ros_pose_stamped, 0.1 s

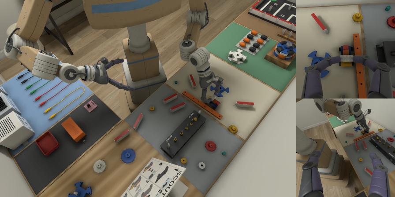R 304 -117 239, -15 82 -55, 98 8 -16, 126, tips 0 -74 146, 0 74 147. L 430 266 49, 45 26 -85, 50 -87 0, 27, tips 0 25 130, 0 -19 131. Base. Camera 830 -109 865, -52 7 -85, 26 96 -8
right_pose: {position: {x: 0.3037, y: -0.1173, z: 0.2395}, orientation: {x: -0.622, y: -0.622, z: -0.268, w: 0.392}}
right_gripper: {position: 0.1261}
right_thumb: {thumb_x: 0.0000, thumb_y: -0.0744, thumb_z: 0.1461}
right_index: {index_x: 0.0000, index_y: 0.0736, index_z: 0.1467}
left_pose: {position: {x: 0.4296, y: 0.2658, z: 0.0490}, orientation: {x: -0.930, y: -0.249, z: -0.260, w: 0.071}}
left_gripper: {position: 0.0271}
left_thumb: {thumb_x: 0.0000, thumb_y: 0.0248, thumb_z: 0.1301}
left_index: {index_x: 0.0000, index_y: -0.0190, index_z: 0.1308}
base: {forward: 0.0000, left: 0.0000, turn_left: 0.000}

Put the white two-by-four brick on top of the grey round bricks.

right_pose: {position: {x: 0.3035, y: -0.1173, z: 0.2395}, orientation: {x: -0.623, y: -0.622, z: -0.267, w: 0.392}}
left_pose: {position: {x: 0.4287, y: 0.2663, z: 0.0467}, orientation: {x: -0.930, y: -0.248, z: -0.260, w: 0.071}}
left_gripper: {position: 0.0122}
left_thumb: {thumb_x: 0.0000, thumb_y: 0.0206, thumb_z: 0.1281}
left_index: {index_x: 0.0000, index_y: -0.0122, index_z: 0.1279}
